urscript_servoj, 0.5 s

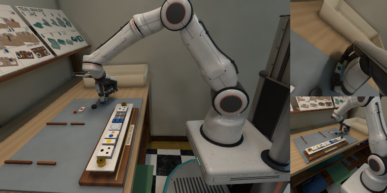R joints 18 28 93 -62 67 81, 620 -307 7, 0 1 -100, -6 -100 -1, 21, tips 24 37 154, 24 97 157, 9 61 96, -14 57 87, -29 56 78. Torso joints 362. Base. Camera 371 519 429, 1 -90 -45, -100 2 -6
servoj([0.3088, 0.4891, 1.6208, -1.0762, 1.1774, 1.4129])
rq_move(216)
set_thumb([0.024, 0.037, 0.154])
set_index([0.024, 0.097, 0.157])
set_middle([0.009, 0.061, 0.096])
set_ring([-0.014, 0.057, 0.087])
set_little([-0.029, 0.056, 0.078])
set_torso([0.362])
set_base([0.000, 0.000, 0.0000])

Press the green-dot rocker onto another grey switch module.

servoj([0.3081, 0.4784, 1.6142, -1.0735, 1.1927, 1.3944])
rq_move(222)
set_thumb([0.024, 0.039, 0.153])
set_index([0.025, 0.093, 0.155])
set_middle([0.009, 0.064, 0.092])
set_ring([-0.015, 0.059, 0.082])
set_little([-0.030, 0.058, 0.074])
set_base([0.000, 0.000, 0.0002])
